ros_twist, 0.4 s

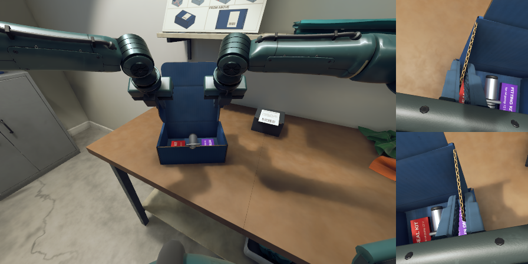R 550 -151 180, 60 -8 -79, -13 -99 0, 10. L 576 46 178, 61 -9 -79, -14 -99 0, 8. Base. Head -9 36. Camera 116 -13 392, 80 -12 -59, -15 -99 0

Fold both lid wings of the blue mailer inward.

right_twist: {linear: {x: 0.001, y: 0.000, z: -0.001}, angular: {x: -0.01, y: 0.00, z: 0.01}}
right_gripper: {position: 0.003}
left_twist: {linear: {x: 0.000, y: 0.000, z: 0.000}, angular: {x: 0.00, y: 0.00, z: 0.00}}
left_gripper: {position: 0.000}
cmd_vel: {linear: {x: 0.000, y: 0.000}, angular: {z: 0.000}}
head: {pan: 0.00, tilt: 0.00}
